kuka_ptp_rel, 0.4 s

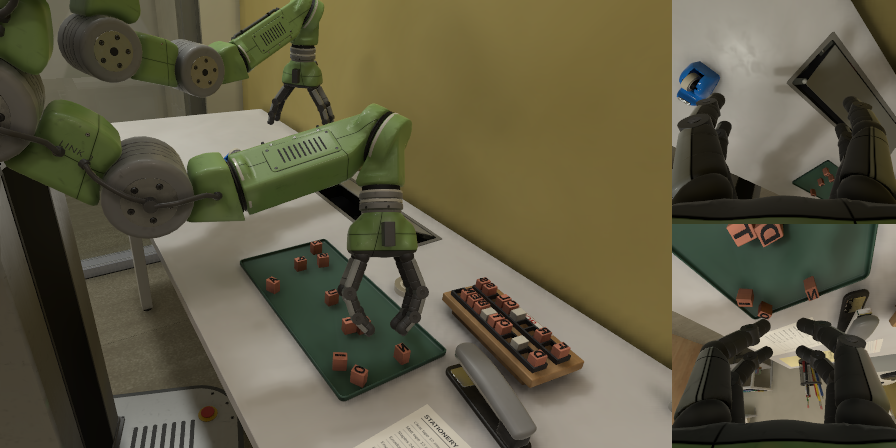R joints -12 -28 67 64 23 -142 64, 422 -254 88, -5 -52 -85, 99 -11 1, 28, tips 18 -22 146, 18 22 147, -18 22 147, -18 -22 147. L joints 34 -21 82 53 115 153 -129, 409 422 162, 0 0 -100, 86 -50 0, 126, tips 18 74 147, 18 -74 147, -18 -74 147, -18 74 147. Torso joints 689. Base. Camera 233 -716 504, 21 85 -48, 98 -21 6

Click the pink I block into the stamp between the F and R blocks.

R: PTP_REL {A1 -1.29, A2 -8.18, A3 0.99, A4 2.95, A5 -0.24, A6 0.95, A7 6.41}
R: GRIP(26.9)
R: SET_index({index_x 0.0, index_y -1.8, index_z 0.7})
R: SET_middle({middle_x 0.0, middle_y -2.0, middle_z -0.2})
R: SET_ring({ring_x 0.0, ring_y 1.9, ring_z -0.2})
L: PTP_REL {A1 -0.06, A2 0.21, A3 -0.16, A4 -0.10, A5 0.01, A6 -0.04, A7 0.09}
